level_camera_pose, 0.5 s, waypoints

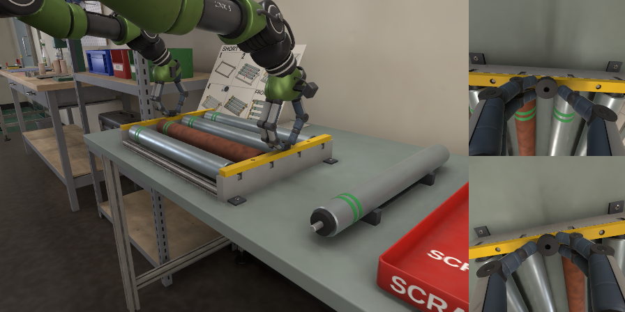R 100 207 668, 0 100 -1, -82 0 -58, 29, tips 0 -24 144, 12 21 146, -12 24 146. L -205 207 1026, 1 100 0, 78 0 62, 29, tips 0 24 145, 12 -23 146, -12 -22 146. Base. Camera 1111, -1 34 94, 100 3 0
R525552417500600499418500442029t500500500i500500500m500500500 L449552507501600500578500562029t500500500i500500500m500500500 B500500500

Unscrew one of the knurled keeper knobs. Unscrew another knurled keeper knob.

R525552417500600500404500529042t500493501i500509501m500505500 L449552506500600499597500477043t500507501i500494501m500493501
